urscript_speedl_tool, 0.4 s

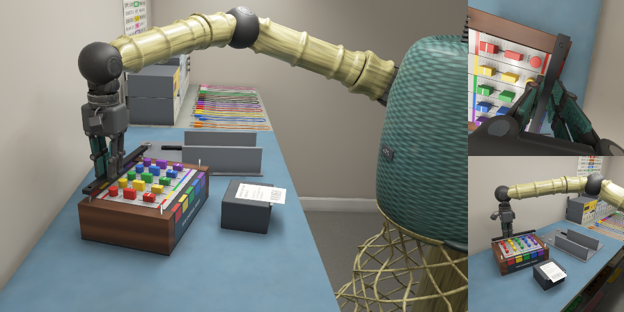R -265 374 812, 0 100 0, -97 0 24, 17. Base. Camera 511, 2 38 93, 100 -4 0

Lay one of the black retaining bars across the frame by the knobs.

speedl(in_tool([0.000, 0.002, 0.014, 0.00, 0.00, 0.00]), a=5)
rq_move(254)
set_base([0.000, 0.000, 0.000])
